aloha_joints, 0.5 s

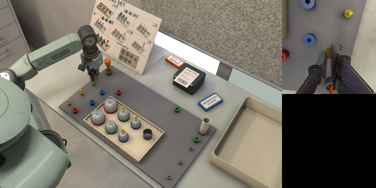R joints -76 104 72 102 72 104 144, 656 180 89, 0 0 -100, -10 100 0, 6. Torso joints 598. Base. Camera 59 -514 1044, 52 37 -77, 59 -81 0
[-1.331, 1.818, 1.248, 1.787, 1.252, 1.819, 2.510, 0.05, 0.598, 0.000, 0.000, 0.000]

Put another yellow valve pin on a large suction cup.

[-1.269, 1.914, 1.144, 1.965, 1.075, 1.804, 2.217, 0.00, 0.598, 0.000, 0.000, 0.000]
